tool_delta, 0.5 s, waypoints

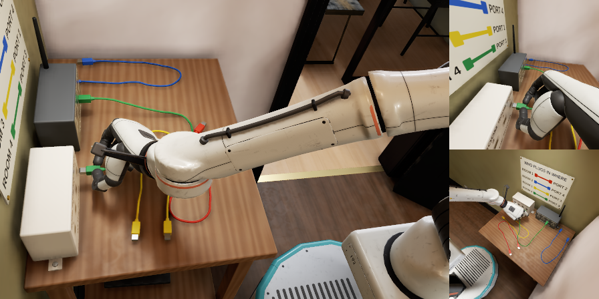R -157 669 466, -54 84 -6, -12 0 99, 1, tips 25 51 154, 26 82 156, 9 64 89, -14 60 80, -31 59 72. Base. Camera 717, 12 76 64, 99 -16 0

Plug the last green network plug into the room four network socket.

R510499505500499501499t502515492i503484492m500500500r500500500l501500501 B500500500
